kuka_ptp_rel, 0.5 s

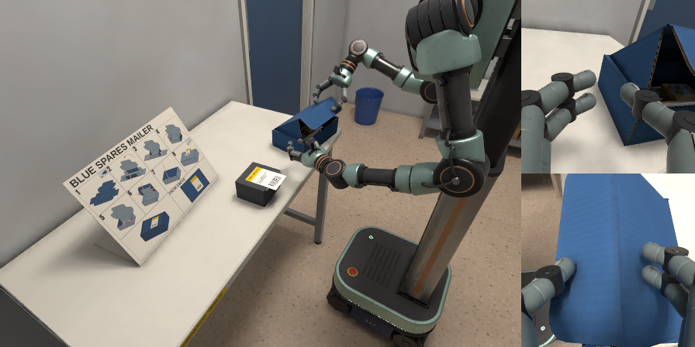R joints -4 -5 114 42 -95 11, 425 -48 160, 18 73 -67, 98 -11 14, 60, tips 0 -39 145, 12 37 147, -12 38 146. L joints -32 10 101 124 -28 -22, 421 179 107, 88 -46 -12, -44 -88 17, 21, tips 0 20 146, 12 -19 146, -12 -18 146. Torso joints 810. Base. Camera -32 981 750, 47 -60 -64, -82 -57 -6

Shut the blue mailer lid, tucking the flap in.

R: PTP_REL {A1 0.02, A2 -0.05, A3 -0.03, A4 -0.06, A5 -0.01, A6 -0.02}
R: GRIP(59.2)
L: PTP_REL {A1 5.54, A2 5.28, A3 6.76, A4 -46.68, A5 -5.85, A6 57.95}
L: GRIP(21.8)
